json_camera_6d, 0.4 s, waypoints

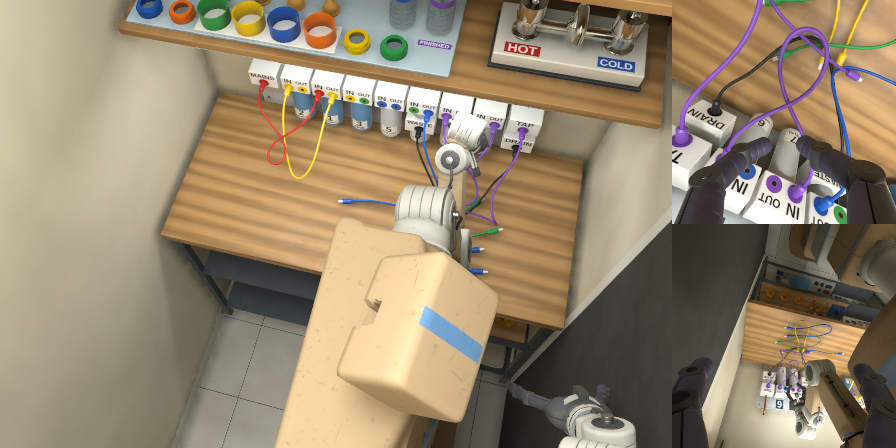R 372 278 1048, 7 -6 100, -100 -1 7, 126, tips 0 -74 146, 0 74 147. L 335 -180 1597, 20 11 97, -94 31 16, 22, tips 0 19 146, 0 -19 147. Base. Camera 1622, -6 -43 -90
{"right": {"position": [0.372, 0.278, 1.048], "rotation": [-0.003, 0.998, 0.062, -0.998, -0.007, 0.068], "gripper": 0.126, "thumb": [0.000, -0.074, 0.146], "index": [0.000, 0.074, 0.147]}, "left": {"position": [0.335, -0.180, 1.597], "rotation": [0.281, 0.945, -0.169, -0.938, 0.308, 0.158], "gripper": 0.022, "thumb": [0.000, 0.019, 0.146], "index": [0.000, -0.019, 0.147]}, "base": [0.000, 0.000, 0.000]}

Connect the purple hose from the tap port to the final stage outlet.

{"right": {"position": [0.372, 0.278, 1.048], "rotation": [-0.003, 0.998, 0.062, -0.998, -0.007, 0.070], "gripper": 0.126, "thumb": [0.000, -0.074, 0.146], "index": [0.000, 0.074, 0.147]}, "left": {"position": [0.235, -0.147, 1.623], "rotation": [0.659, 0.736, -0.153, -0.744, 0.668, 0.011], "gripper": 0.022, "thumb": [0.000, 0.020, 0.146], "index": [0.000, -0.019, 0.147]}, "base": [0.000, 0.000, 0.000]}
